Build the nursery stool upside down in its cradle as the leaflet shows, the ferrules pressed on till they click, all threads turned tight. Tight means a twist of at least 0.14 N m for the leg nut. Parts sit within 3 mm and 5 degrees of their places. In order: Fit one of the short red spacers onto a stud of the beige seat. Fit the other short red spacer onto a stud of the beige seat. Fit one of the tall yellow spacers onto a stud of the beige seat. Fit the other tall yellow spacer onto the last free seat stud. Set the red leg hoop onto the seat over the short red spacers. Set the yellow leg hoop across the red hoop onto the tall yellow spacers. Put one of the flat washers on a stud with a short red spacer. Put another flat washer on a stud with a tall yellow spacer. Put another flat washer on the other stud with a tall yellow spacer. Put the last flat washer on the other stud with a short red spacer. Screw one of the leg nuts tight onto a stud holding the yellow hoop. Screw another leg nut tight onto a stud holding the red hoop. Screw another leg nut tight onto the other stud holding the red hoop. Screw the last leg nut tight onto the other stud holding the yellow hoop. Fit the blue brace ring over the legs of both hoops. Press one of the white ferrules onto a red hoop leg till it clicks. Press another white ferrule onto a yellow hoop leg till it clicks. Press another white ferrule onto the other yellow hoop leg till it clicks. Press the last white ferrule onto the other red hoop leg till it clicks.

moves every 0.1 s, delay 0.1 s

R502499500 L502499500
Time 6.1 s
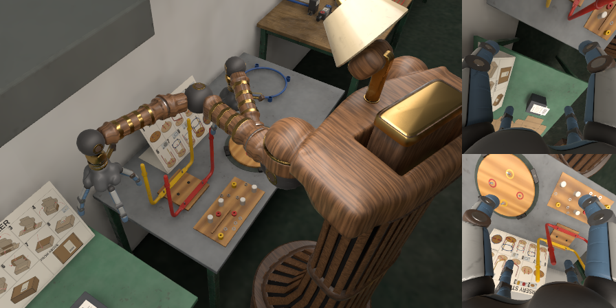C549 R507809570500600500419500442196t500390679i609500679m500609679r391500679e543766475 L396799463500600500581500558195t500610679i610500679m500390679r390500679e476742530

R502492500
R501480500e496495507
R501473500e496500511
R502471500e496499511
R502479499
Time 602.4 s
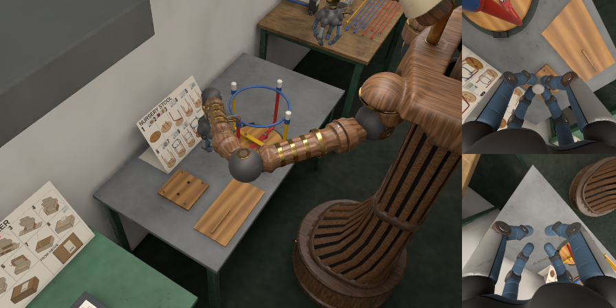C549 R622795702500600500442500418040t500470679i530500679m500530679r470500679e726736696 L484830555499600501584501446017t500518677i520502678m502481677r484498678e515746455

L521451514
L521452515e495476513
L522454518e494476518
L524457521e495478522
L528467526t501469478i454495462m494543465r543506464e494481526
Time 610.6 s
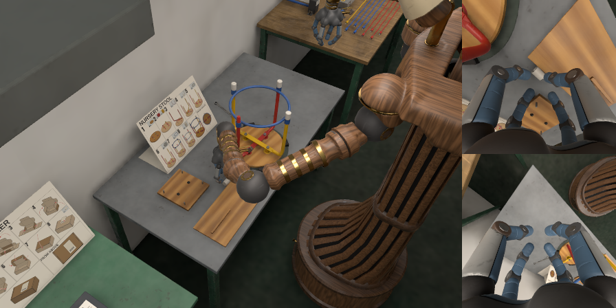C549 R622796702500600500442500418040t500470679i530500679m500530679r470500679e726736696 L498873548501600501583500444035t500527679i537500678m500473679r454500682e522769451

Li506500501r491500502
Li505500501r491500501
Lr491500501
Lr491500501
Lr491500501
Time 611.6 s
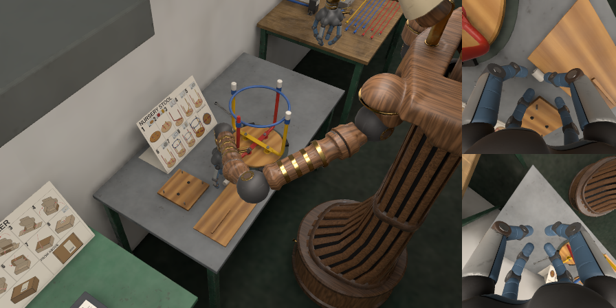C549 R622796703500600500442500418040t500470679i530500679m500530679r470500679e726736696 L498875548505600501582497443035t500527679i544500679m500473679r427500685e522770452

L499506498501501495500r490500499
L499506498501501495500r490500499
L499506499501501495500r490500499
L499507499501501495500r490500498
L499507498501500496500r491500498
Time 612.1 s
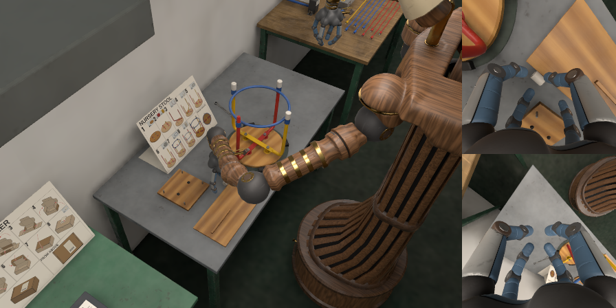C549 R622796702500600500442500418040t500470679i530500679m500530679r470500679e726736696 L498879548515599502580489441035t500527679i544500679m500473679r412500684e522773454

L500506498501500496500r491500498e498503507
Lr491500498e497499506
Lr491500497
Lr491500497
Lr491500497
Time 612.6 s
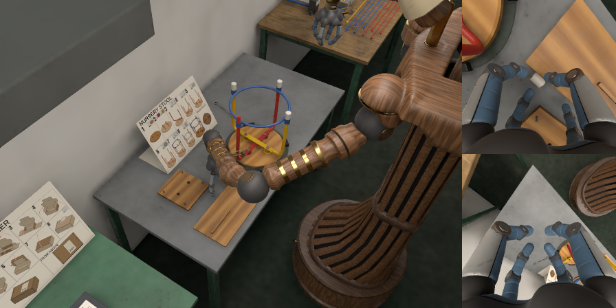C549 R622795702500600500442500418040t500470679i530500679m500530679r470500679e726736696 L498881547520598503579486441035t500527679i544500679m500473679r398500681e522774455

Lr491500497
L500500500r491500497
L500501500r491500496
L500502499r491500496
Lr491500496
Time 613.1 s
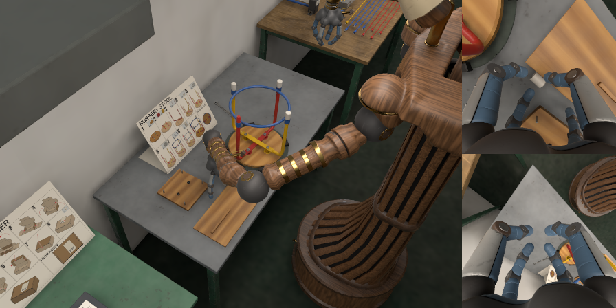C549 R622796702500600500442500418040t500470679i530500679m500530679r470500679e726736696 L497881548520598503579486441035t500527679i544500679m500473679r384500676e522774455

L501501499r491500496
L501502499r491500495
Lr493500496
L500501499r494500496
L500501500r494500496
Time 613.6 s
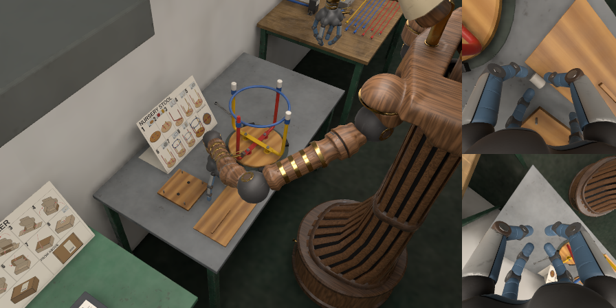C549 R622796702500600500442500418040t500470679i530500679m500530679r470500679e726736696 L497882547520598503579486441035t500527679i544500679m500473679r372500669e522775455

L501502500r494500496
Lr494500496
L500501499r495500496
L500501499r496500496
L500501499r496500496
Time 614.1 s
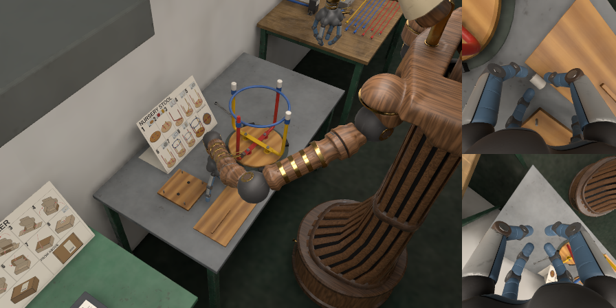C549 R622796702500600500442500418040t500470679i530500679m500530679r470500679e726736696 L497883548520598503579486441035t500527679i544500679m500473679r363500663e522776456

hold
hold
L501503499
L501506499
L500508499
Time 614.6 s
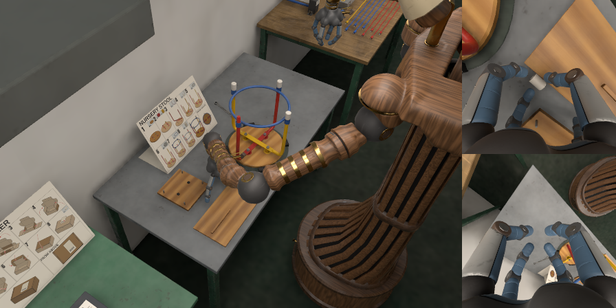C549 R622796702500600500442500418040t500470679i530500679m500530679r470500679e726736696 L498885548520598503579486441035t500527679i544500679m500473679r361500661e523776456

L500507499
hold
hold
L501500499
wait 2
Lt500501501
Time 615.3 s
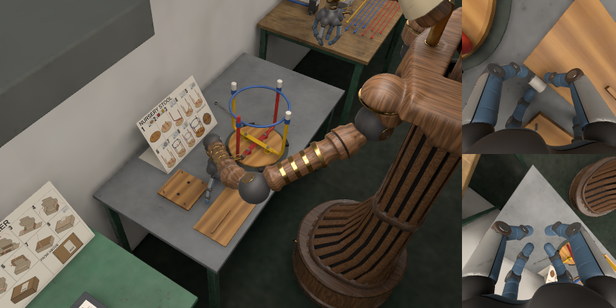C549 R622796702500600500442500418040t500470679i530500679m500530679r470500679e726736696 L498887548520598503579486441035t500527679i544500679m500473679r361500661e523778457

Lt500495500m500504500
Lt500494500
Lt500495500m500504500
Lm500504500
Lm500504500
Lm500504500
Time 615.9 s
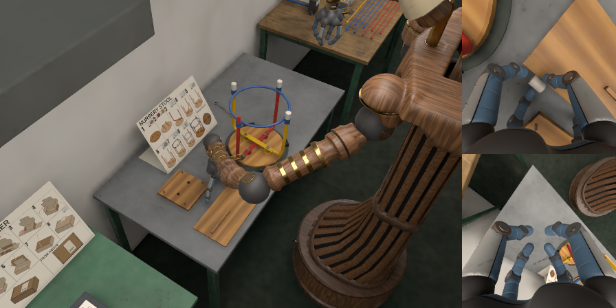C549 R622796702500600500442500418040t500470679i530500679m500530679r470500679e726736696 L498887547520598503579486441025t500522679i544500679m500478679r361500661e523778457

Lm500504500
Lm500504500
hold
Lm500504500
hold
Lm500504500
hold
L501500499
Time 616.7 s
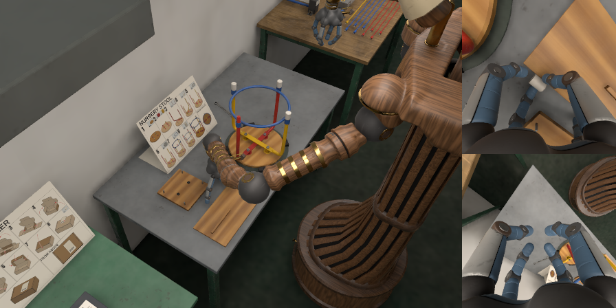C549 R622796703500600500442500418040t500470679i530500679m500530679r470500679e726736696 L497887548520598503579486441022t500522679i544500679m500481681r361500661e523778457

L501497499m500505499
L501492499m500506498
L500488498t500497500m500508496
L499483498m500509496
L499477498m500509496
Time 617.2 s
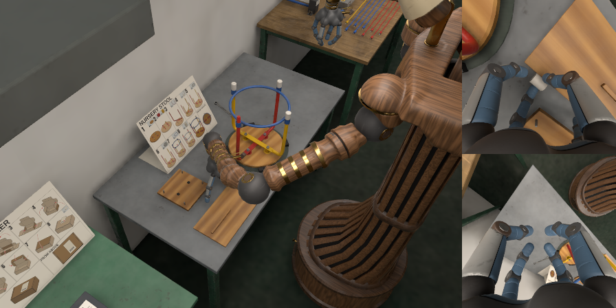C549 R622796702500600500442500418040t500470679i530500679m500530679r470500679e726736696 L497882547519598504579486441020t500523681i544500679m500484681r361500661e523776455

L499470496m500509496e494483496
L498463495e494478494
L497456494e495476492
L496452492e495475492
L495450491e496474491
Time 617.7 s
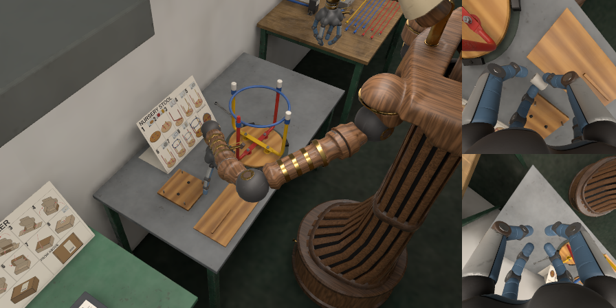C549 R622796702500600500442500418040t500470679i530500679m500530679r470500679e726736696 L496863545519598503579487441019t500524681i544500679m500485681r361500661e521766450

L494448490e497474491
L494447488e498472490
L494447487e498472492
L493447487e499471492
L493448487
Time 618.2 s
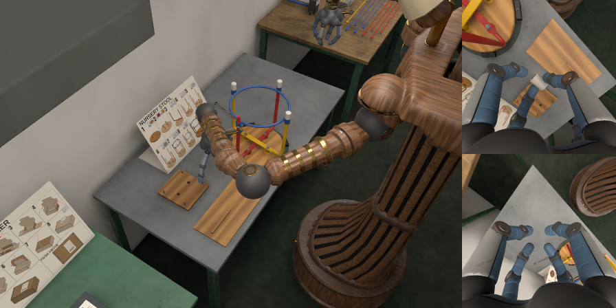C549 R622796702500600500442500418040t500470679i530500679m500530679r470500679e726736696 L492834539519598503579487441019t500524681i544500679m500485681r361500661e521750443

L493450486
L494453486
L496458488e501477496
L497466490e500479498
L498477494
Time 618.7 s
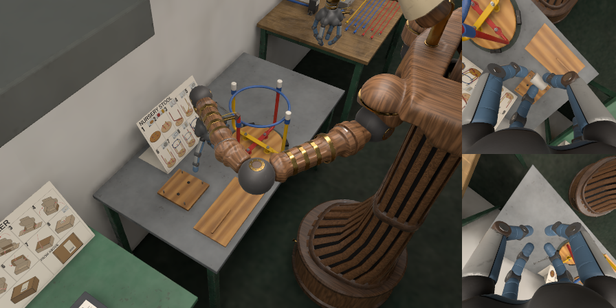C549 R622795702500600500442500418040t500470679i530500679m500530679r470500679e726736696 L489809533519598504579487441019t500524681i544500679m500485681r361500661e522736437

L500490497
hold
hold
hold
Li507500501m500503498
Li509500502m500504498
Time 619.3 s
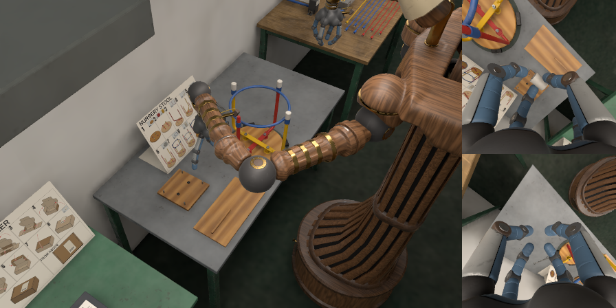C549 R622796702500600500442500418040t500470679i530500679m500530679r470500679e726736696 L489805532520598503579486441019t500524681i544500679m500485681r361500661e523733436

Li509500502
Li509500501m499507496
Li509500501m499508496
Li509500501
Li509500501m499509496
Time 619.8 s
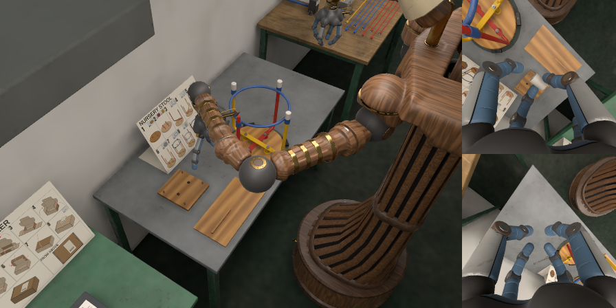C549 R622795702500600500442500418040t500470679i530500679m500530679r470500679e726736696 L489805532520598503579486441019t500524681i557500681m500485680r361500661e523733436

Li509500500m500509495
Li509500500
Li509500500m501509495
hold
hold
